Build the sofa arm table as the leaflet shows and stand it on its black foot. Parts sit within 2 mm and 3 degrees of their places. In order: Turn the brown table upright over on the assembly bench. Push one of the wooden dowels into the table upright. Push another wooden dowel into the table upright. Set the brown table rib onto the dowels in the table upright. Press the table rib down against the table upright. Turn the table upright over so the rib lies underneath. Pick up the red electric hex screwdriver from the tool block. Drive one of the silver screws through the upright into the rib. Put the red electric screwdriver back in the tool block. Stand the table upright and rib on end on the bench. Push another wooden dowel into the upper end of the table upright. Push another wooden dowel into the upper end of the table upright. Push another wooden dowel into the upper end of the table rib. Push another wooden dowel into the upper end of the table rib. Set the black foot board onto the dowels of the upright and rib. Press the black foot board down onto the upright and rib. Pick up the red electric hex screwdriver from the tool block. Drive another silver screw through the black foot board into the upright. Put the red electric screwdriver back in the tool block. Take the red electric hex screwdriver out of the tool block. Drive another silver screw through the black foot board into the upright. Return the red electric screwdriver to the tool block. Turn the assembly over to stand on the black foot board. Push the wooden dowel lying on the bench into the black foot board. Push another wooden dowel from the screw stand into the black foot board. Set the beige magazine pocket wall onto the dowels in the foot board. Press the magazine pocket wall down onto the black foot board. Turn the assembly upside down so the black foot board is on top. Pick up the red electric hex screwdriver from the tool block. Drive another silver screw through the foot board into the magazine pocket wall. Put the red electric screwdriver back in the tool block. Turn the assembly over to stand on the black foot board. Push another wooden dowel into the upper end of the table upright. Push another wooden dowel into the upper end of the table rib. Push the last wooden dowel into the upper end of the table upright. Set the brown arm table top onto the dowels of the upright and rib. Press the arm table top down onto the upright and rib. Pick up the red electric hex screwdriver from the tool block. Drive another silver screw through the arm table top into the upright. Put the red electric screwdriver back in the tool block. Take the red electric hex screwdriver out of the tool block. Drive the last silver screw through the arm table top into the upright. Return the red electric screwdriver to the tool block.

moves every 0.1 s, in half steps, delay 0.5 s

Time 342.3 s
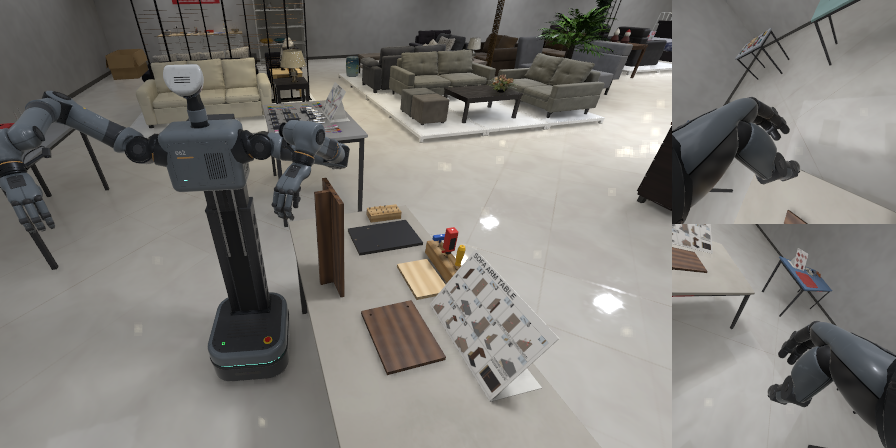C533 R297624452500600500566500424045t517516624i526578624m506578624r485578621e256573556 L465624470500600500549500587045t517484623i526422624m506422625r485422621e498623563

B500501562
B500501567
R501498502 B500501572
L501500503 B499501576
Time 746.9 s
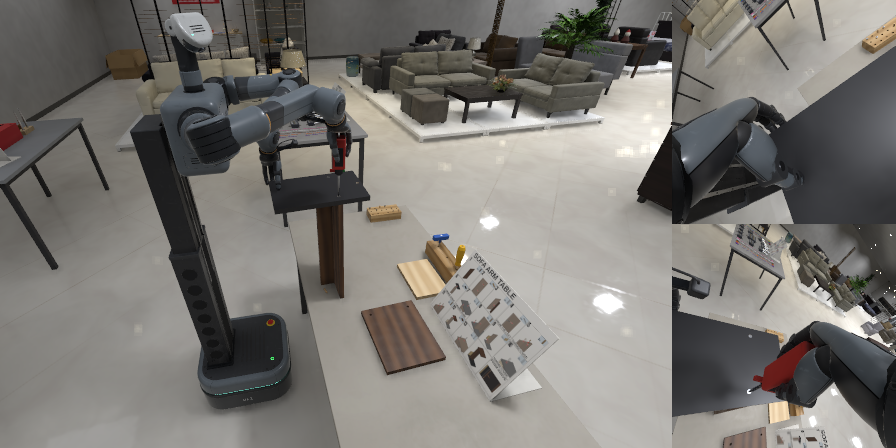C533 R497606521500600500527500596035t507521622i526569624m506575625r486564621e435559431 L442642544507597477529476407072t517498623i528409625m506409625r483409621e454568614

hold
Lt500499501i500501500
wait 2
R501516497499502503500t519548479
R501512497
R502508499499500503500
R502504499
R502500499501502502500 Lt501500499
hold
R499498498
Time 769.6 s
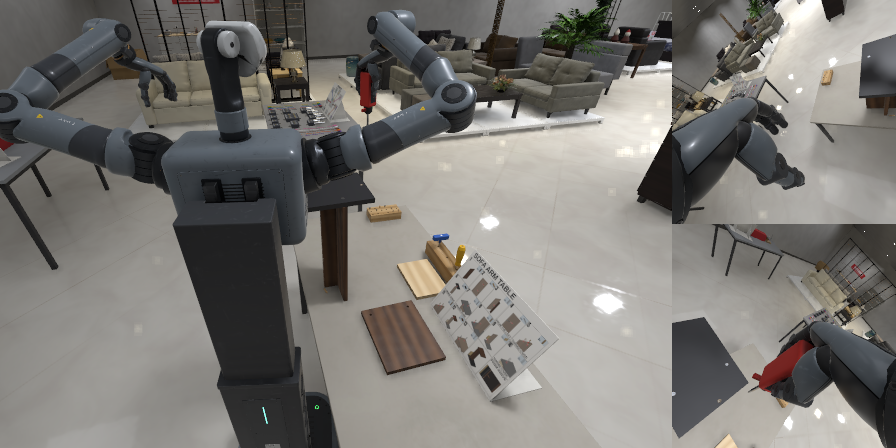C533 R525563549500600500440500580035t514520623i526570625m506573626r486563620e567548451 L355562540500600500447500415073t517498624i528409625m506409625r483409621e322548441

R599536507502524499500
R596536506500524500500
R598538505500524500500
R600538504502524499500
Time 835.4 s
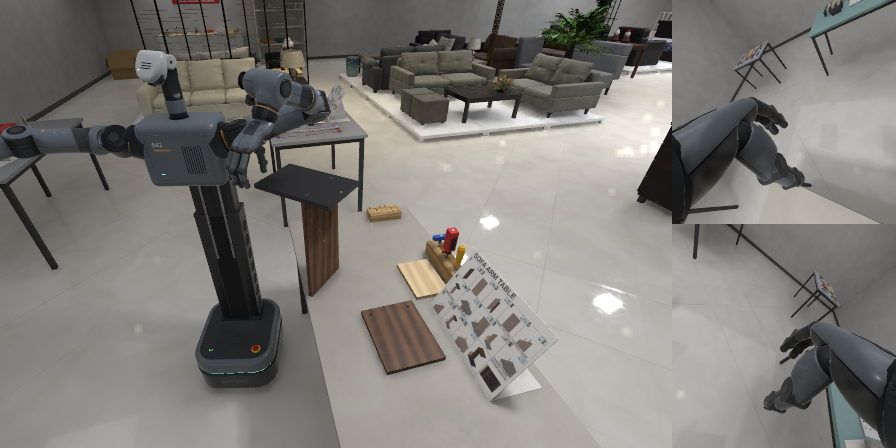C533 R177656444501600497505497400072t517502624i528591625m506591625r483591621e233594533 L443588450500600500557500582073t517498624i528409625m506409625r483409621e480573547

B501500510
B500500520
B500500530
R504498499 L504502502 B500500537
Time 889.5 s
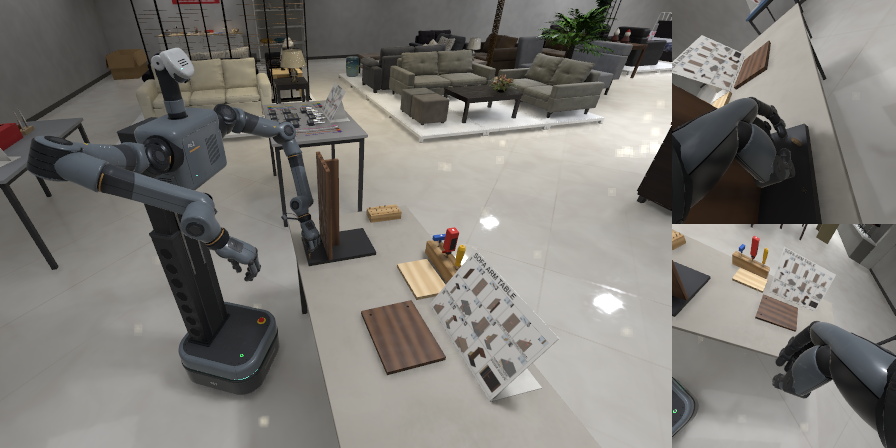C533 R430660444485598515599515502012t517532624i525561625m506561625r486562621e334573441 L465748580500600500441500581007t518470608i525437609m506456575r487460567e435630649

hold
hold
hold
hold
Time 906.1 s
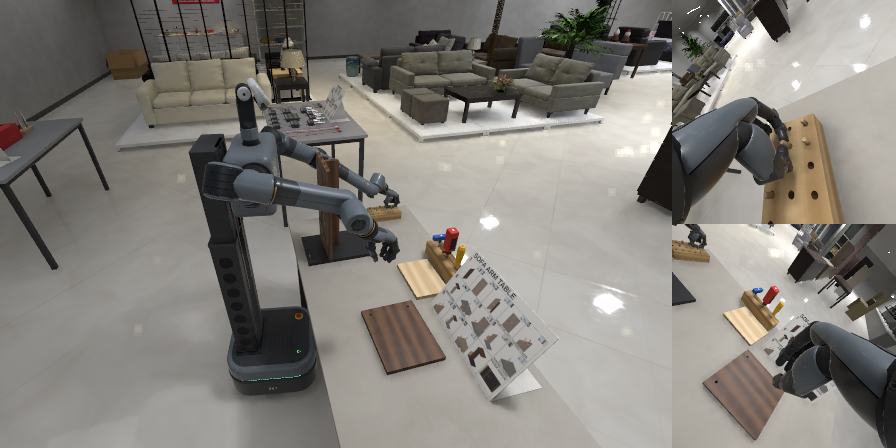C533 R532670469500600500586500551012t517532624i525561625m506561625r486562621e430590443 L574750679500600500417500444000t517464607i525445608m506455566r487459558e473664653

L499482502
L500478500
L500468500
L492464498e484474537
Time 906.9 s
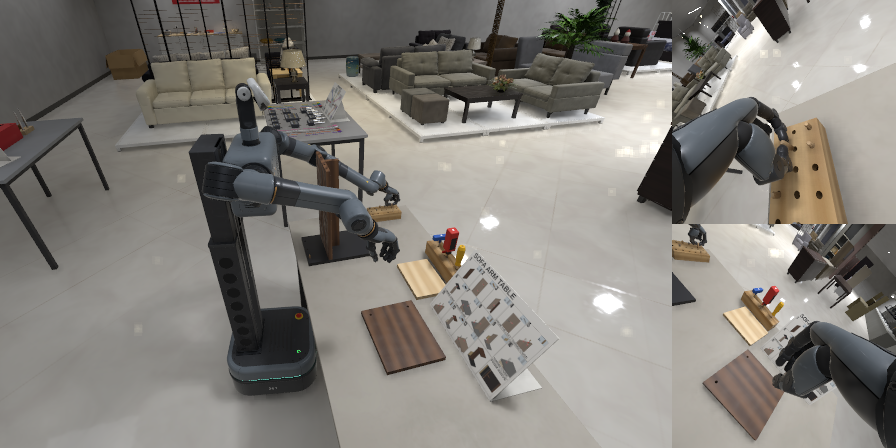C533 R532670469500600500586500551012t517532624i525561625m506561625r486562621e430590443 L574746679500600500417500444000t517464607i525445608m506455566r487459558e471662657

L393502474497512501500
L393502474497512501500e423466543
L393502474499510502500e426462535
L392502476499510502500e430462528
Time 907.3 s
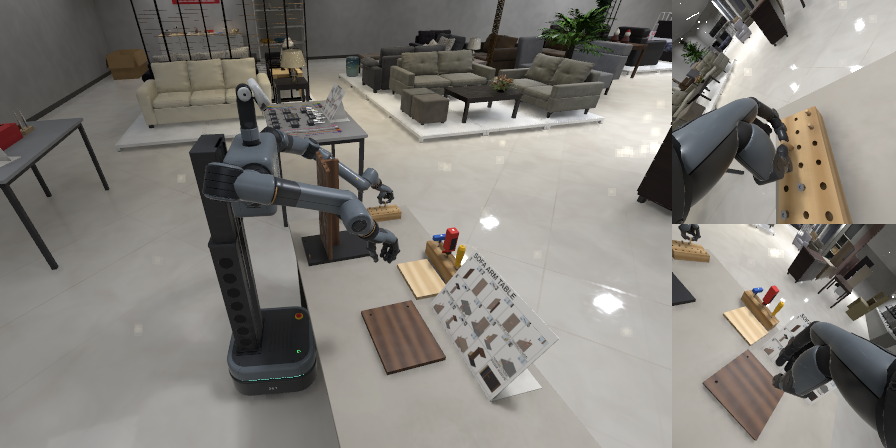C533 R532670469500600500586500551012t517532624i525561625m506561625r486562621e430590443 L559741675500600501414501448000t517464607i525445608m506455566r487459558e456656674

L392502476497512501500e434460523
L393502474497512501500e440458519
L395502475497512501500
L392502476497512501500
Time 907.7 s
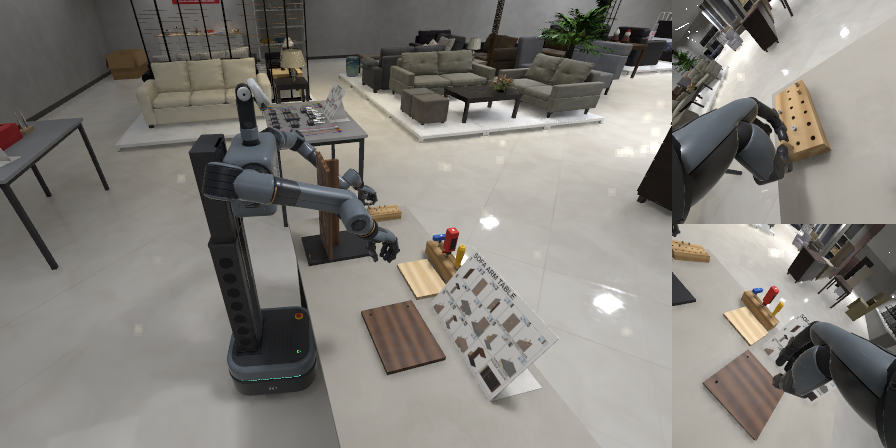C533 R532670468500600500586500551012t517532624i525561625m506561625r486562621e430590443 L538741670500600501411501455000t517464607i525445608m506455566r487459558e442651682

L392500476500510500500
L392500476500510500500
L392502476497512501500
L393502474497512501500
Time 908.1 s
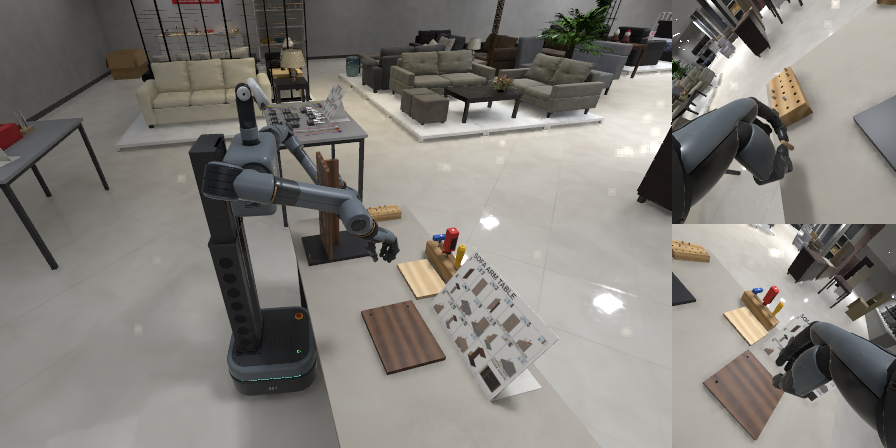C533 R532670469500600500586500551012t517532624i525561625m506561625r486562621e430590443 L515741665500600501407500463000t517464607i525445608m506455566r487459558e427642687

L395502475499512502500
L394502477499512502500
L395502475499512502500
L396500469498512499500
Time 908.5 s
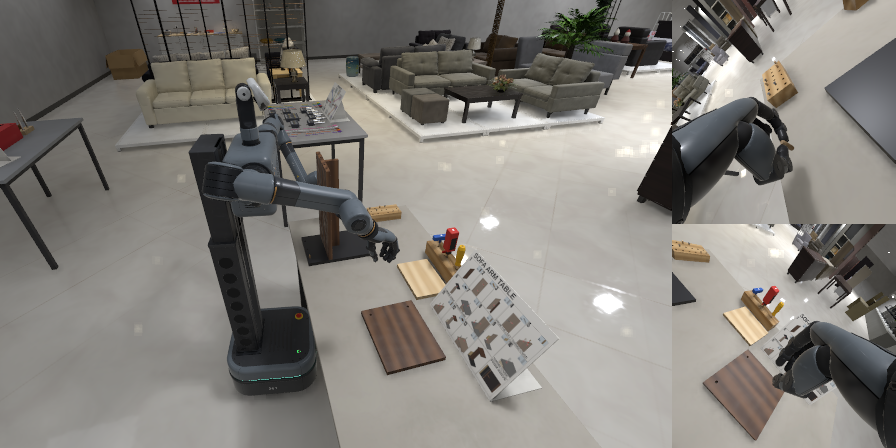C533 R532670469500600500586500551012t517532624i525561625m506561625r486562621e430590443 L492741659501600501404501471000t517464607i525445608m506455566r487459558e416632688

L406500452498518499500
L424500434499526502500
L457502417499532502500e493526502
L488502404499536502500e493544502
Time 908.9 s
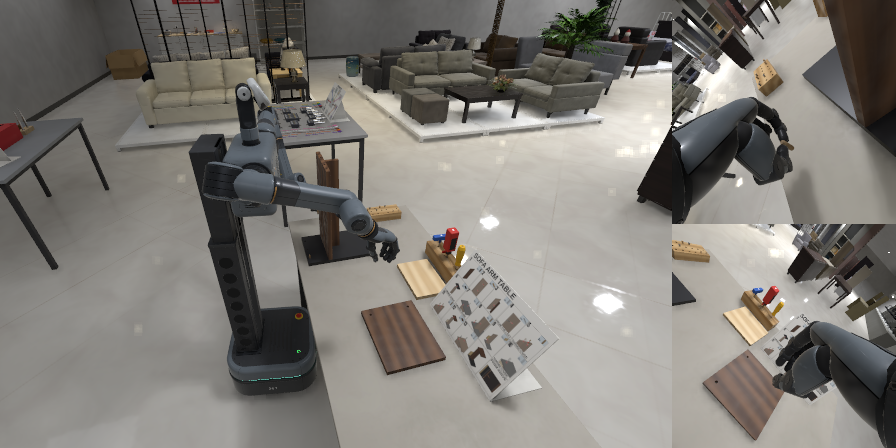C533 R532670468500600500586500551012t517532624i525561625m506561625r486562621e430590443 L468741654500600501402500480000t517464607i525445608m506455566r487459558e410623688

L515500398500538500500
L526502399499538502500
L531510401497538501500
L528522412498532499500
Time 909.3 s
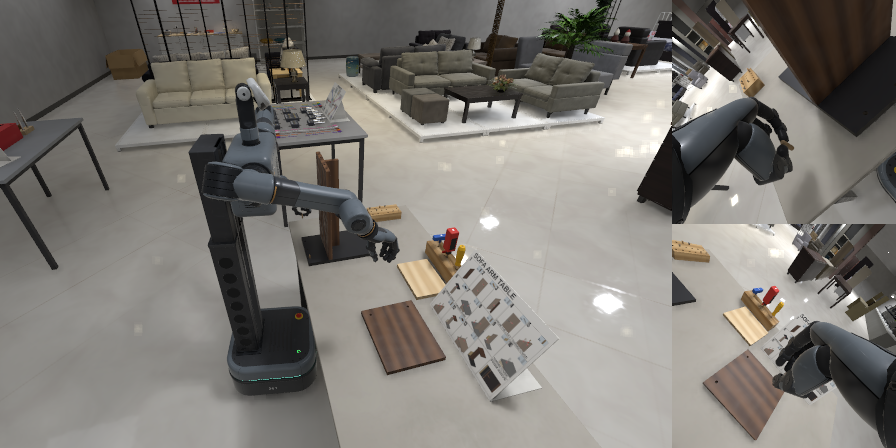C533 R532670469500600500586500551012t517532624i525561625m506561625r486562621e430590443 L450741642500600501400500495000t517464607i525445608m506455566r487459558e407620687

L517546445500520500500
L506562481
L501544498
hold
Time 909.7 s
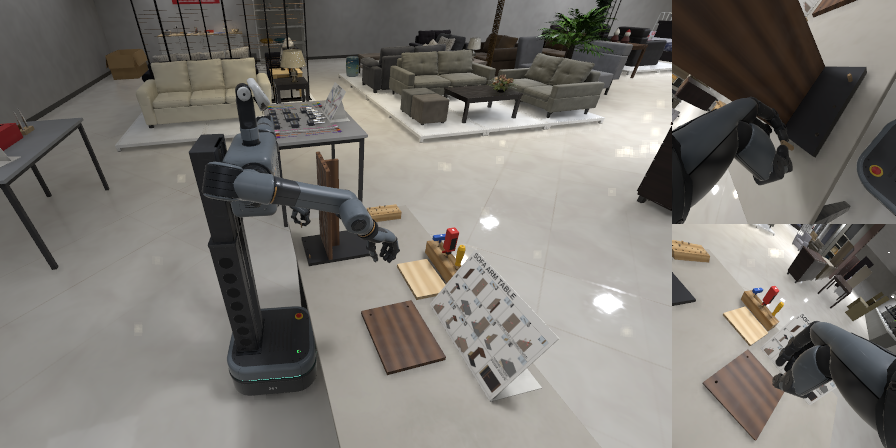C533 R532670468500600500586500551012t517532624i525561625m506561625r486562621e430590443 L454743617500600500404500527000t517464607i525445608m506455566r487459558e405637687

L499502502
hold
hold
L503504505
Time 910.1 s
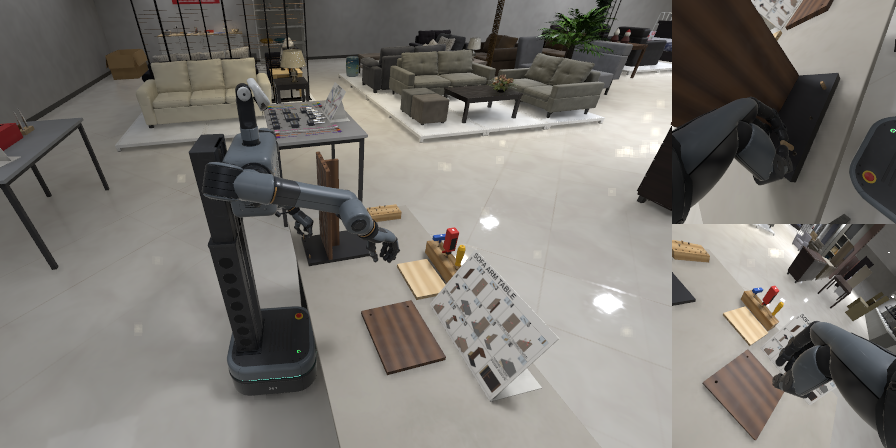C533 R532670468500600500586500551012t517532624i525561625m506561625r486562621e430590443 L456752610500600501407499536000t517464607i525445608m506455566r487459558e405650684

L503508509
L503510509e510500501
L502510507e506502500
L503506505e502500501
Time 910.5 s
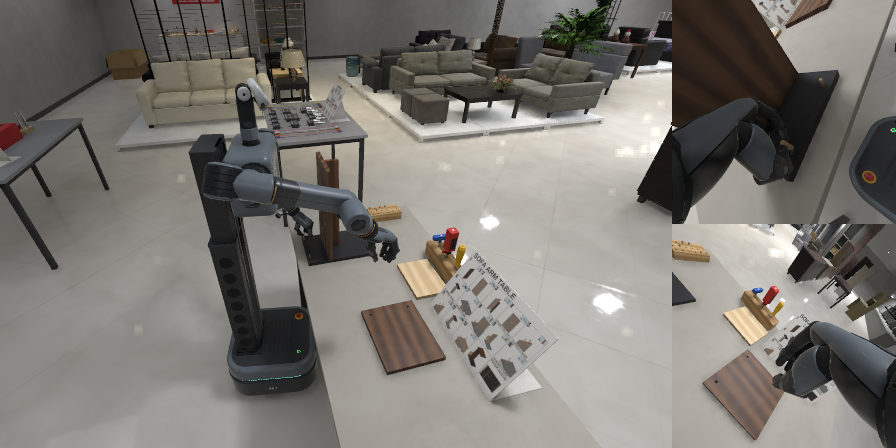C533 R532670468500600500586500551012t517532624i525561625m506561625r486562621e430590443 L456753610500600500406500535000t517464607i525445608m506455566r487459558e405651683

hold
hold
hold
L500504500
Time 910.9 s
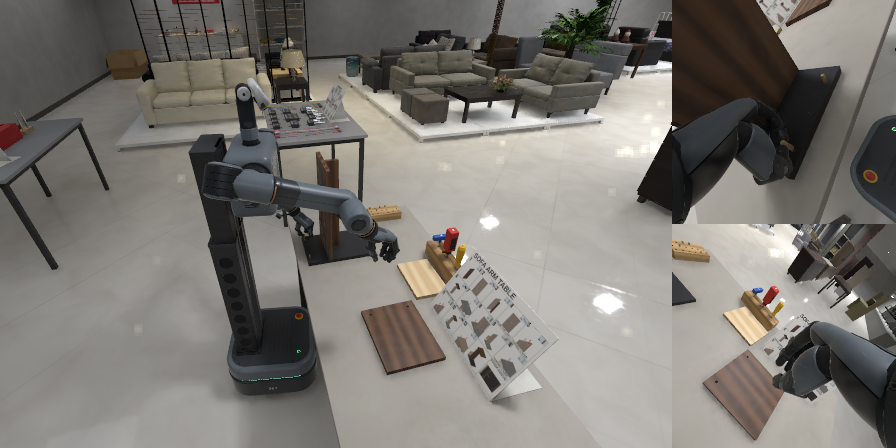C533 R532670469500600500586500551012t517532624i525561625m506561625r486562621e430590443 L457755611500600501406500535000t517464607i525445608m506455566r487459558e406651684

L500506500
L500506500
L500504500
L500504500
L500506500
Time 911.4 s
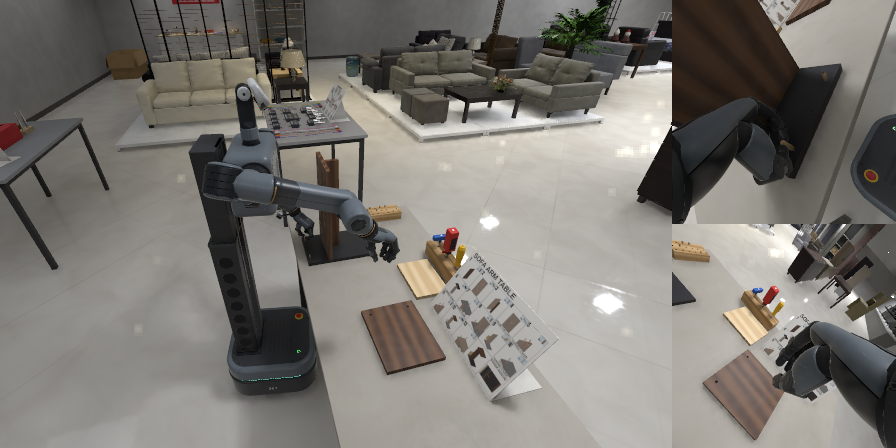C533 R532670468500600500586500551012t517532624i525561625m506561625r486562621e430590443 L457756612500600500406500535000t517464607i525445608m506455566r487459558e406652684

Lt502498500i500502500m500501500
Lm500501501r500500501
Li500503499
Lt501497499
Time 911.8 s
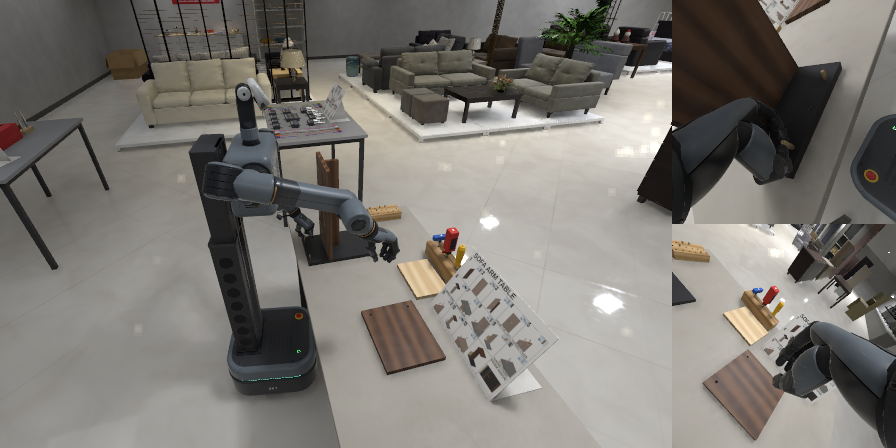C533 R532670468500600500586500551012t517532624i525561625m506561625r486562621e430590443 L457757612500600500406500535000t517464607i525445608m506455566r487459558e406652683

Li500503499m500500499
L498500499t500499500i500501500
L500498500t500501500i500499500m500500499
Lt500502500i500498500m500500501
L500498500t500503500i500498500m500500501
L500490500t500503500i500497500
L500480500499500497500t500505500i500494500m500500501r500500501
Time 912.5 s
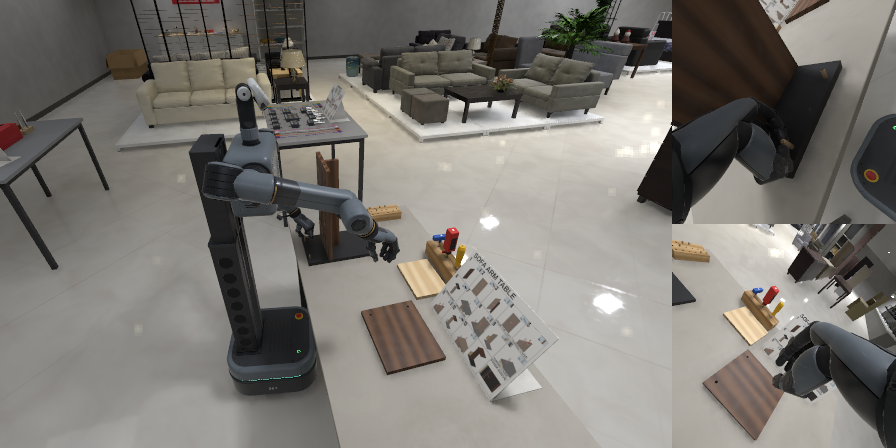C533 R532670469500600500586500551012t517532624i525561625m506561625r486562621e430590443 L457757612500600500406499535000t518464607i525446608m506456566r487459559e406653683

L494478505497500495500m500500505r500501504
L487482507498500493500i500496500m500500506r500501505
L484490510495500488500m500500506r500501505
L480498510494500486500m500500504r500500504
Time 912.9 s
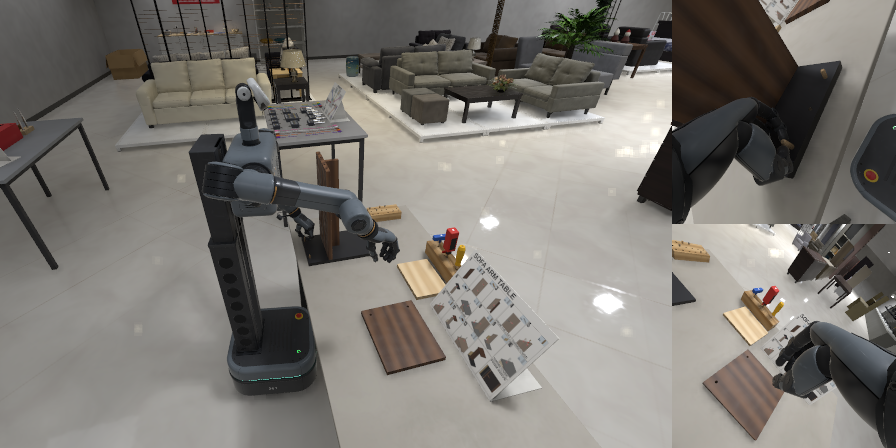C533 R532670469500600500586500551012t517532624i525561625m506561625r486562621e430590443 L457757612500600500406499535000t517466607i525443609m506456566r487459559e406652683

L483508507497500491500
L493514502r500500502
L500514500m500500501
L500516500i500499501
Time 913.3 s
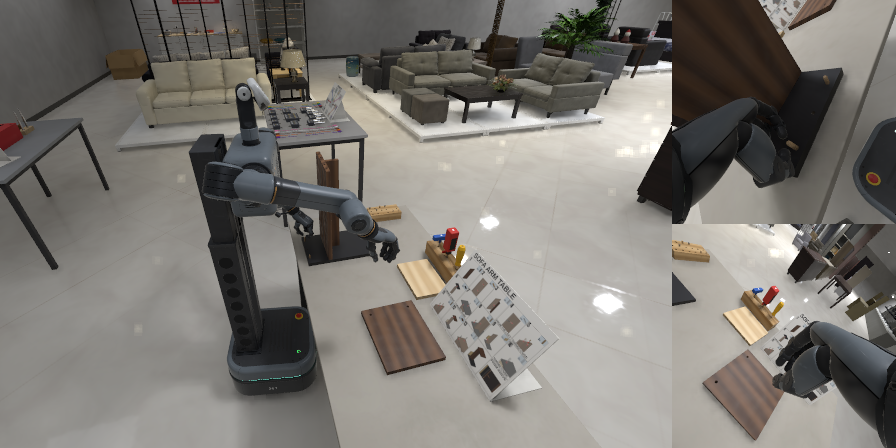C533 R532670468500600500586500551012t517532624i525561625m506561625r486562621e430590443 L456753612503600499406503535006t517470607i525438609m506456570r487459562e404649684

L499520502
L497522501
L497526501i500497503
L495526503i500496505
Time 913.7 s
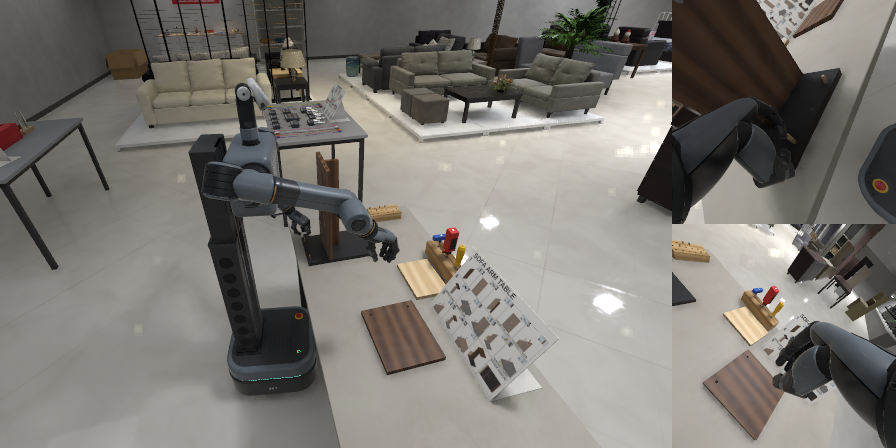C533 R532670469500600500586500551012t517532624i525561625m506561625r486562621e430590443 L453753614510599497407511535007t517470607i525438608m506456574r487460566e401648684

L495524503i500495506
Li500494507
Li500493508
Li501492509
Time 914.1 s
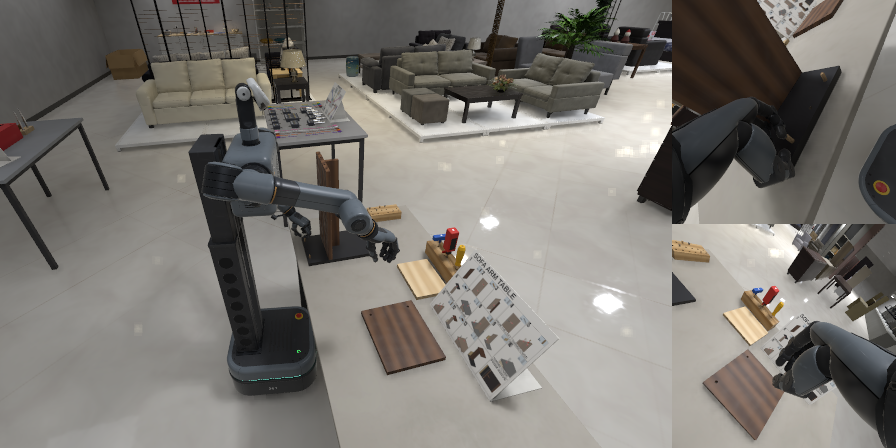C533 R532670468500600500586500551012t517532624i525561625m506561625r486562621e430590443 L454756614511599496407511535006t517471607i525439606m506456575r487460567e401650683

R506502506t500498500i500502500m500502500r500502500 L492518504i501491510
R534520525500506500500t500492500i501508500m500508500r499507500 L492510504i501490510
R566538544500510500500t500487500i501513500m500513500r499512500 L495500503i501489510
R580548553500512500500t500483500i502516500m500517500r499516500 L497492501
R581550555500512500500t500482500i502517500m500518500r498517500 L502482501i501491506
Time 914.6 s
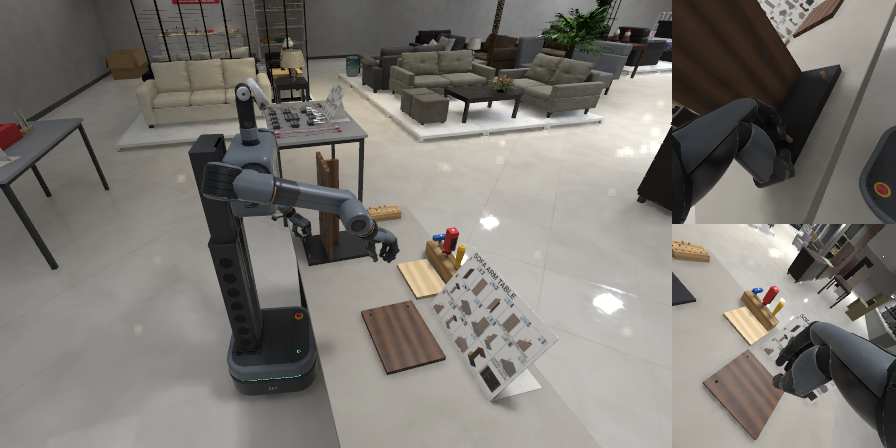C533 R531670468500600500586500551012t517532624i525561625m506561625r486562621e430590443 L454757613511599496407512535005t517470607i525440604m506456575r487460567e401651683

R579548554500512500500t500481500i502518500m500518500r498517500 L504472501
R577548554501514498500t500481500i502518500m500518500r498518500 L499462504i500503497
R577548556501514498500t500482499i501515500m500517500r498518500 L495460528500498500500i500507494
R574548557501512498500i501511500r499512500e577586529 L493464555500494500500
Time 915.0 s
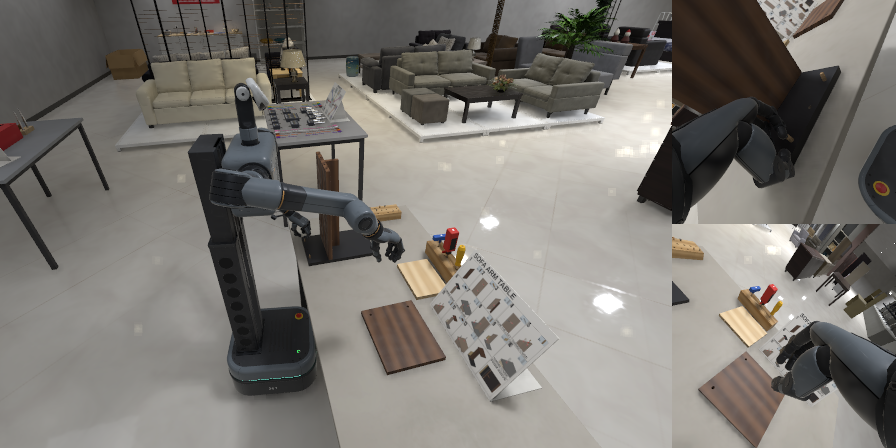C533 R538674473500600500588500548026t517526624i525568625m506568625r486568621e437596440 L453755614511599496407512535007t517470607i525438610m506456575r487460567e401649683

R574550559499512497500 L492468571499488502500i500504497
R571552562498514499500 L491474581499482502500
R563556566498514499500 L491482587499476502500
R554560567499514497500 L495490589499470502500
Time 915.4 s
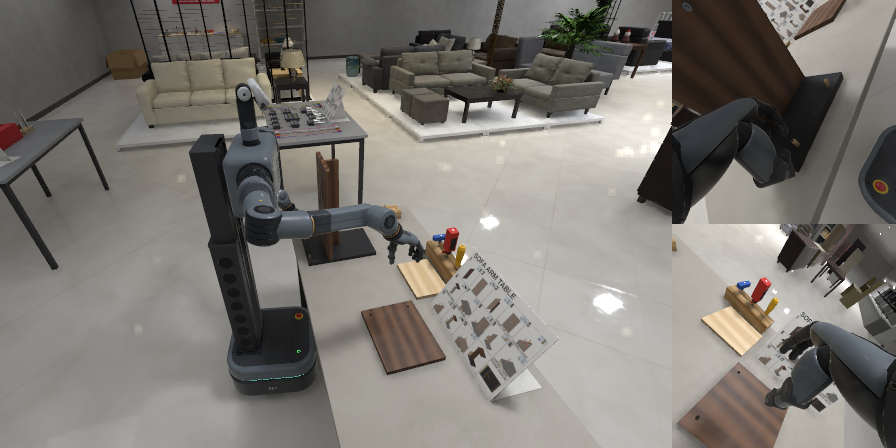C533 R556685485499600500592501539070t517504624i528590625m506590625r484589621e454621437 L453749614510599497407510535011t517471607i526430615m506456575r487460567e401644685

R546562573499516497500 L505492583501466504500
R537564577501516498500 L521492574501464504500
R530566579501516498500 L535492563501464504500
R523568579499516497500 L548492555501466503500
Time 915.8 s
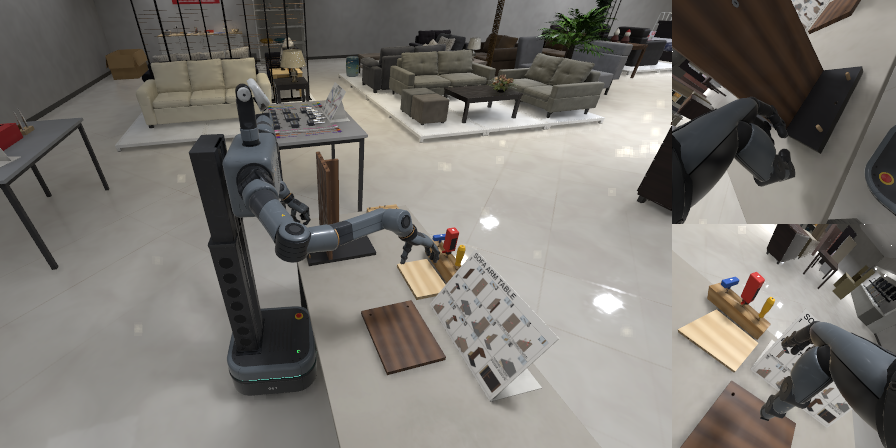C533 R571695498499600500595501530093t517492623i529602625m506601625r483601621e471639445 L452742628509600497404509527007t517470607i525437609m506456575r487460567e405627687

R516568581499516497500 L558490548501466503500
R512568581498518499500 L565488546501466503500
R510568581498518499500 L570484545501466504500
R509564576501516498500 L575478547501466504500
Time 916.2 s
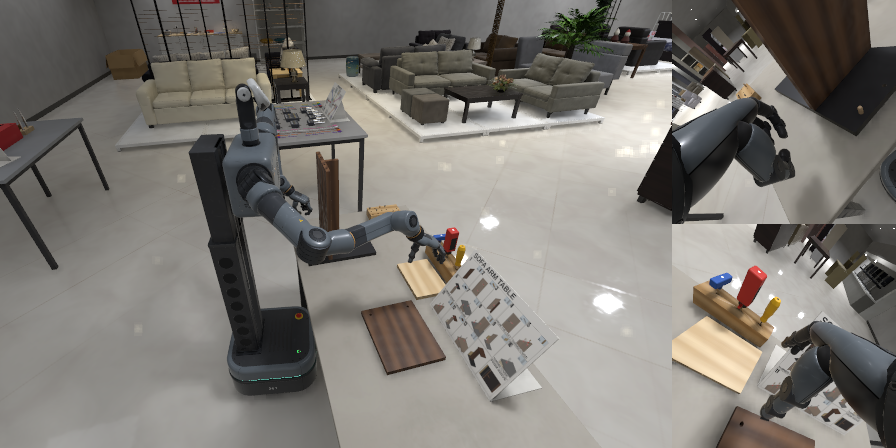C533 R582708514499600500598501519093t517492623i529601625m506601625r483601621e483652459 L453740646507600498400507503007t517470607i525437609m506456575r487460567e409617687

R505540550e510512554 L577472548501468503500
L577464548501472503500
L574456544501476503500
L575450543502480501500
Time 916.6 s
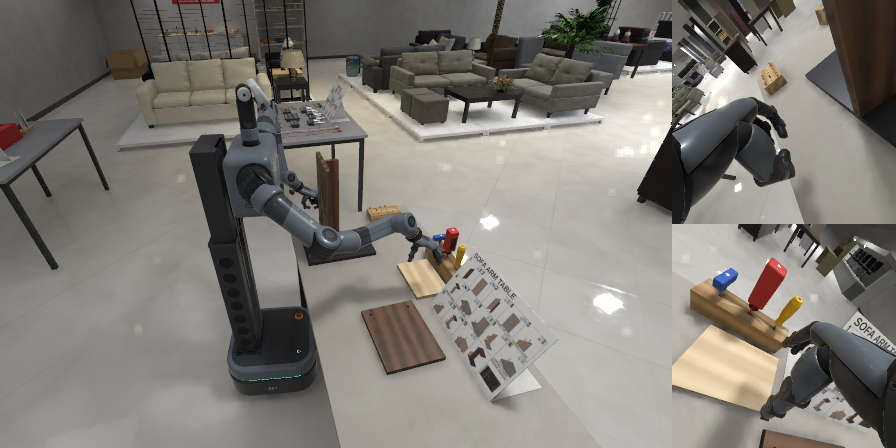C533 R586723531499600500600501506093t517492623i529601625m506601625r483601621e489662476 L465737658505600500403504476007t517470607i525437609m506456575r487460567e411615687

L573448542502484501500
L572448544501486503500
L573446546501486503500
L567448540502486501500
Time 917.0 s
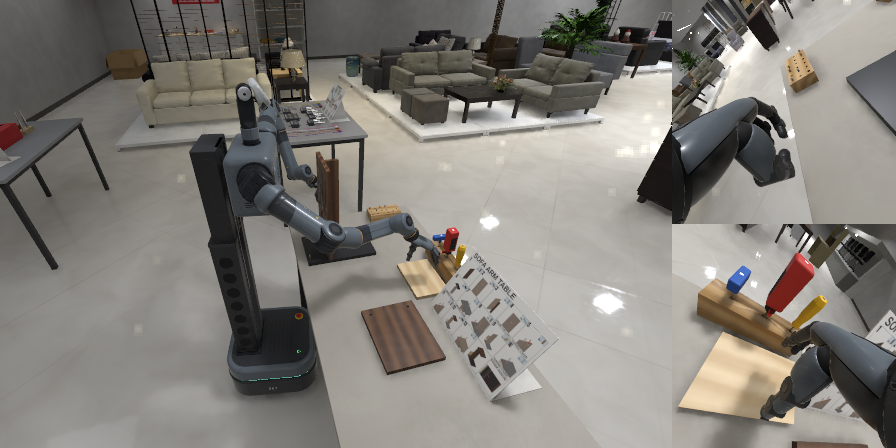C533 R588732542500600500600500499093t517492623i529601625m506601625r483601621e492665488 L482731669502600499411501454007t517470607i525437609m506456575r487460567e414613687

L539468523500490500500
L511490506
hold
hold
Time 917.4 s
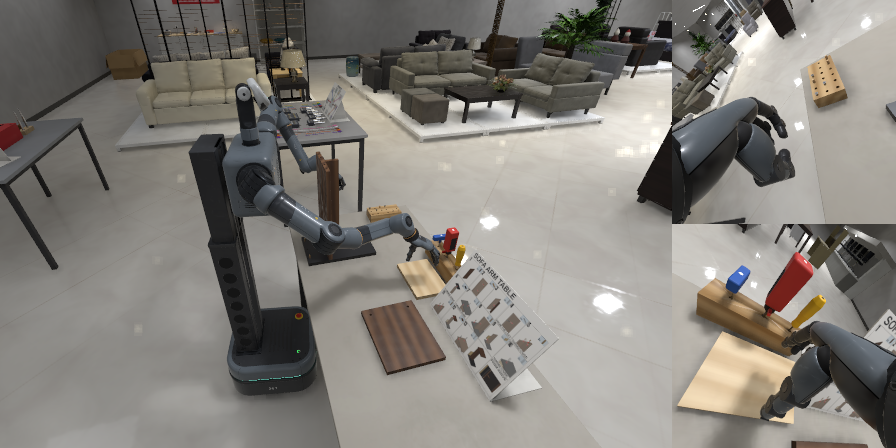C533 R587732541500600500600500499093t517492623i529601625m506601625r483601621e491666488 L500718679500600500419500441007t517470607i525437609m506456575r487460567e417610686

R500502500 L500502500
R500510500e501510503 L500510500e500510500
R500526500e501528503 L500526500e500524500
R500542500e501540503 L500542500e500540500
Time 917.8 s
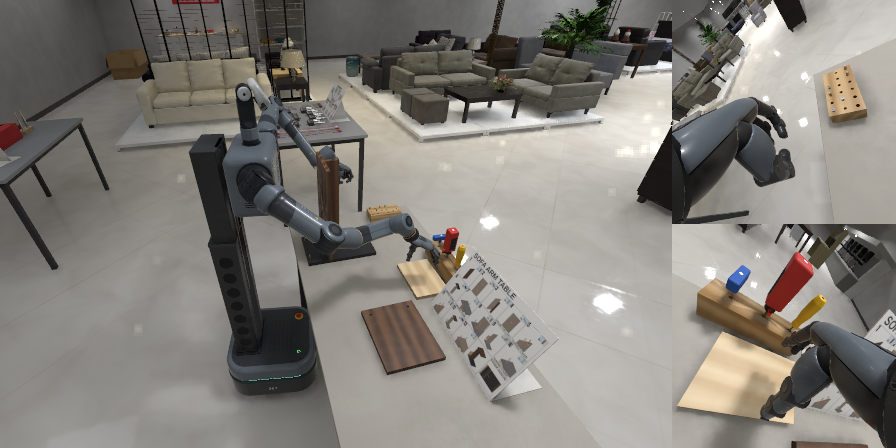C533 R587732541500600500600500499093t517492623i529601625m506601625r483601621e491666488 L507713684500600500423499437007t517470607i525437609m506456575r487460567e417611686

R500550500e501544504 L500548500e499548502
R500546500e500542506 L500548500e499548502
R500538500e499538502 L500538500e500540500
R500530500e503536499 L500528500e501528498
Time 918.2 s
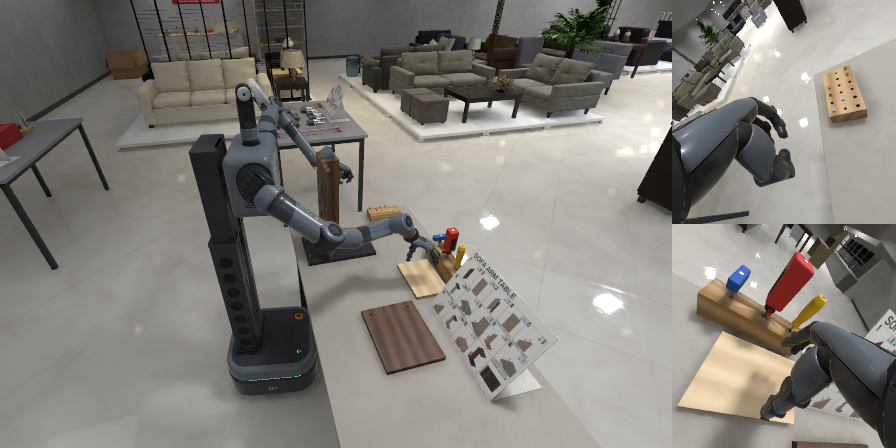C533 R587733541500600500600500499093t517492623i529601625m506601625r483601621e491666488 L507714684500600500423500437007t517470607i525437609m506456575r487460567e417612687

R500516500e502526494 L498516499e501514496
hold
hold
hold
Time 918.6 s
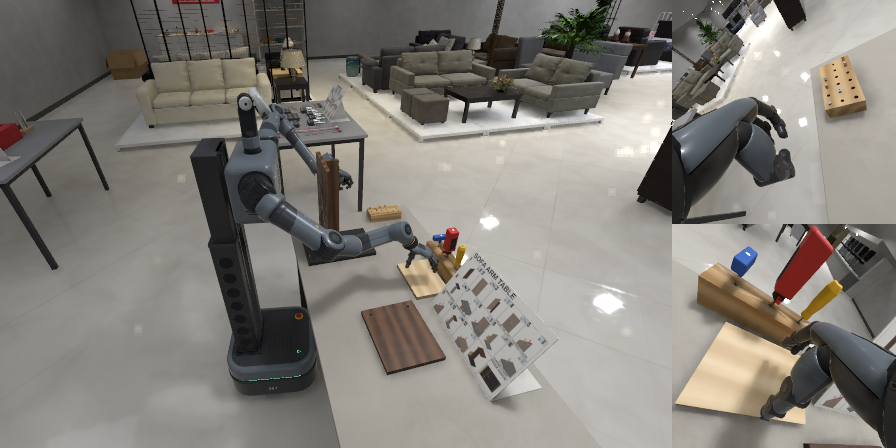C533 R587743541500600500600500499093t517492623i529601625m506601625r483601621e491675489 L507724684500600500423500436007t517470607i525437609m506456575r487460567e417622687

hold
R502514501498502499500 L500502500
R506526502
R507530504501500498500
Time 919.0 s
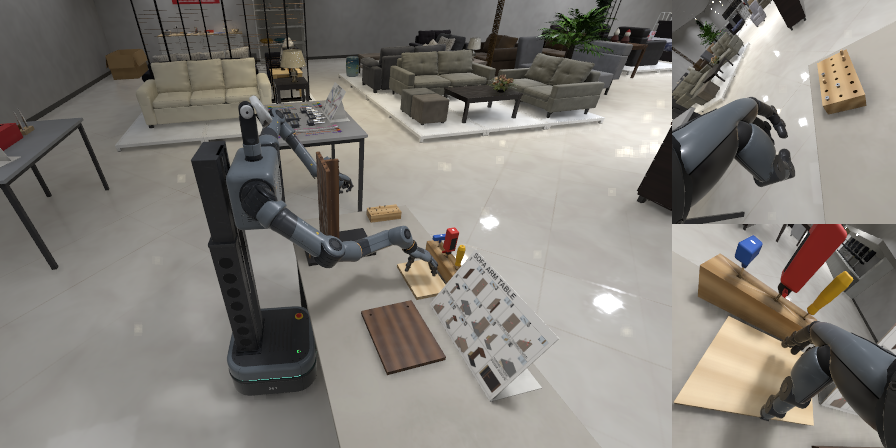C533 R588747541500600500600500499093t517492623i529601625m506601625r483601621e491681488 L507728684500600500423500437007t517470607i525437609m506456575r487460567e417625686

R508528502
R504526501499500497500
R502520501
R502516501
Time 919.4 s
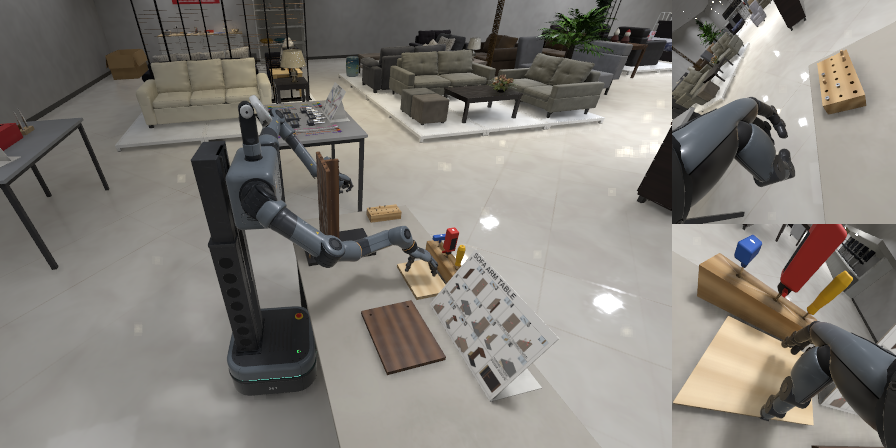C533 R588748541500600500600500499093t517492623i529601625m506601625r483601621e491681489 L507728684500600500423500437007t517470607i525437609m506456575r487460567e418625686

R501512498
R500510500
R498514499m500501500
R498514499
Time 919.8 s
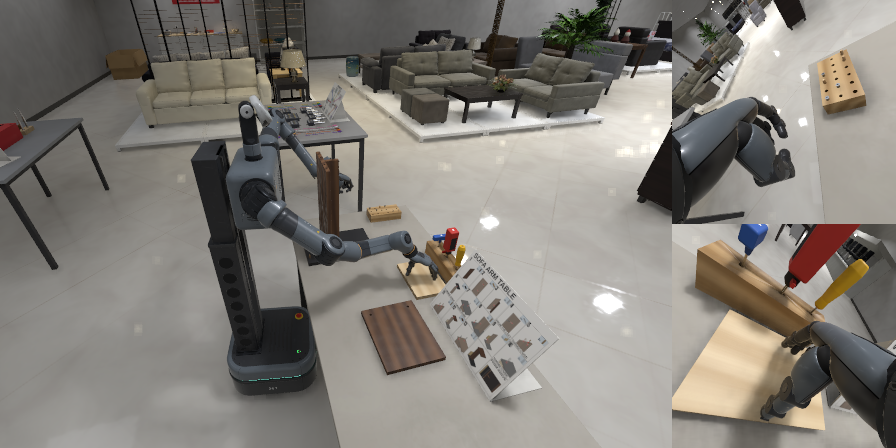C533 R589754542501600499600499499093t517492623i529601625m506601625r483601621e491683493 L507728684500600500423500437007t517470607i525437609m506456575r487460567e418626686

hold
hold
R489514503m500502501
R479514506
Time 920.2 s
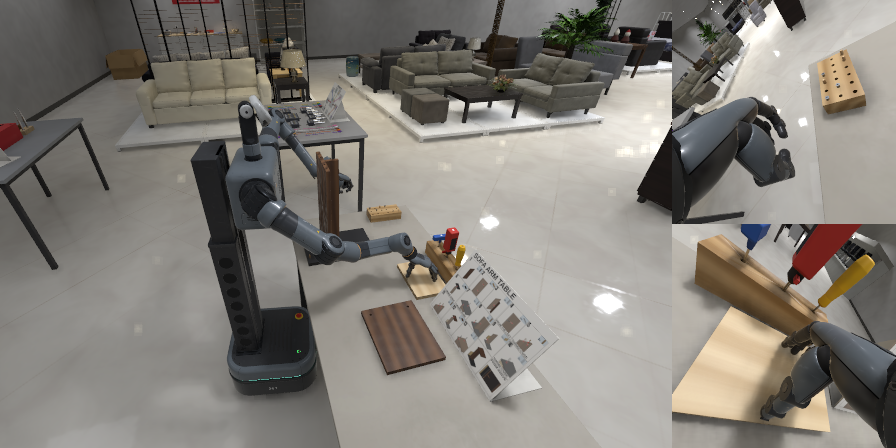C533 R590756542502600499600498499093t517491623i529601625m506601624r483601621e491683495 L507728684500600500423500437007t517470607i525437609m506456575r487460567e417626686

R467514511501494503500t501500500
R456514513502488501500
R445514514499480502500m500495501
R437512514499474502500m500493501e479502447
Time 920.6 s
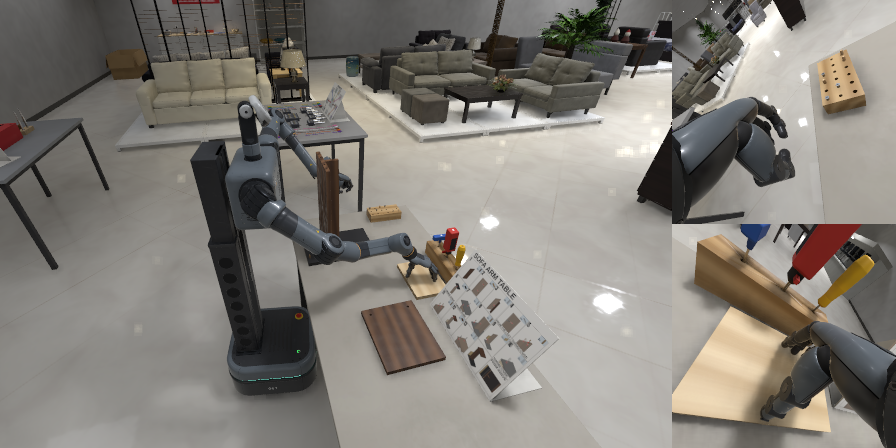C533 R589756542503600499600497498093t516492623i529601625m506602624r483601621e491684495 L507728684500600500423500437007t517470607i525437609m506456575r487460567e418626686

R436510509501468504500m500491501
R440510504500464506500m500491501
R446510500500464506500m500491501
R449510496501464504500i500499499m500491501
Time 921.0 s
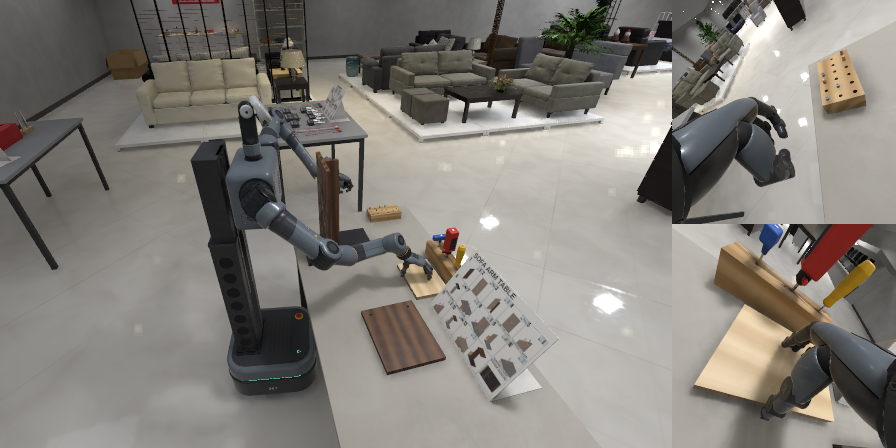C533 R581756545504600499600496507096t517492623i529602625m506608624r483601621e487686487 L507728684500600500423500437007t517470607i525437609m506456575r487460567e418626686

R451510495501464504500
R454508494500464506500m500492501
R456508492498464506500i500501500
R459510491498464506500
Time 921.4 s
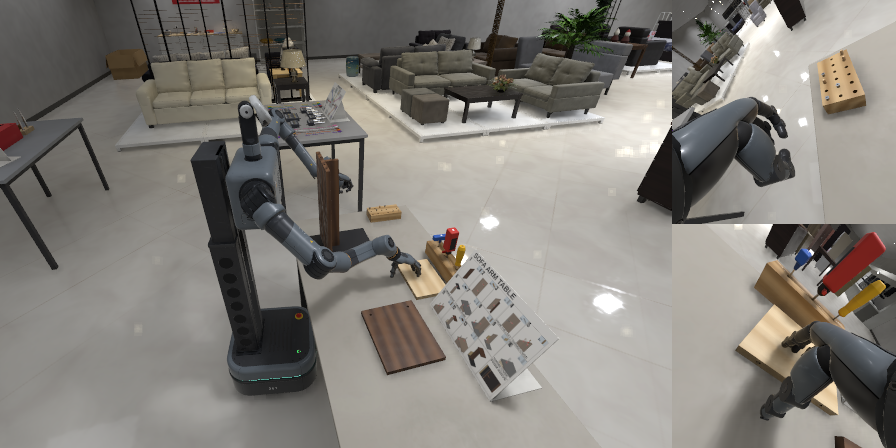C533 R569756546504600500595496531095t517492623i529602625m506605624r483601621e483685476 L507728684500600500423500437007t517470607i525437609m506456575r487460567e417626686

R459510491499464504500m500494502
R459508491499464504500m500495502
R464500493499464504500m500502500
R466500494499466504500m500505499
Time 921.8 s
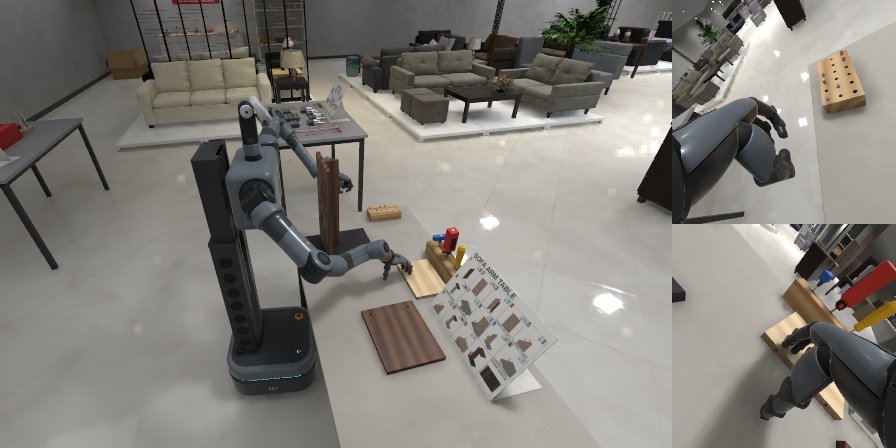C533 R560756545504600502585496553092t517492623i529601624m506601624r483601621e481681469 L507728684500600500423500437007t517470607i525437609m506456575r487460567e417626686

R480498496499478502500m500505499
hold
Rm500502500
Rm500501500
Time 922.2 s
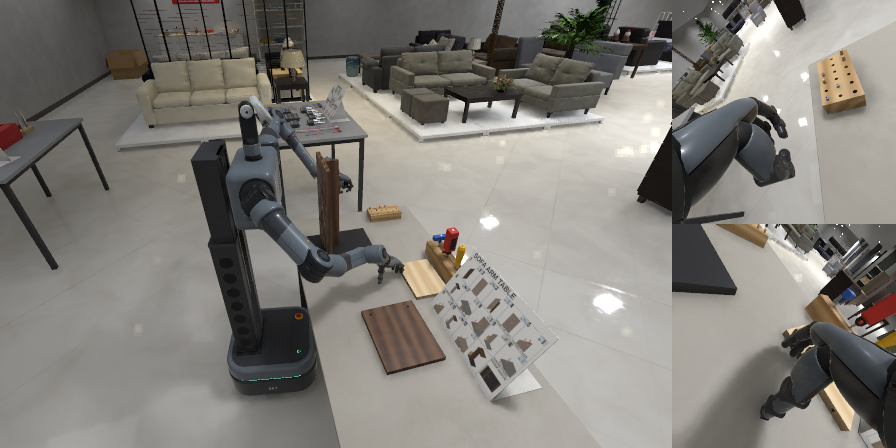C533 R552758544502600502568497573090t517492623i529601625m506596626r482602621e481675463 L507728684500600500423500437007t517470607i525437609m506456575r487460567e417626686

R498498499
R498480499e504482493
R500462500
R502454501
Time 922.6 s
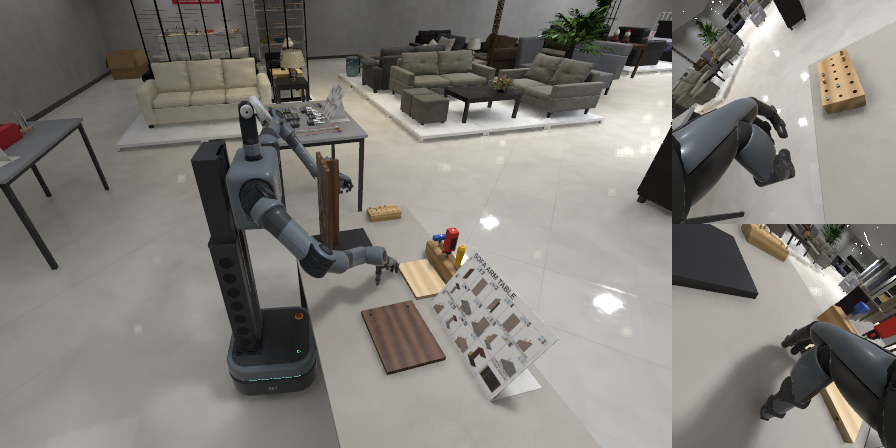C533 R548757543501600501557498582093t517492623i529601625m506601625r482602621e484668461 L507728684500600500423500437007t517470607i525437609m506456575r487460567e417626686

R500458500
R500474500
hold
hold
hold
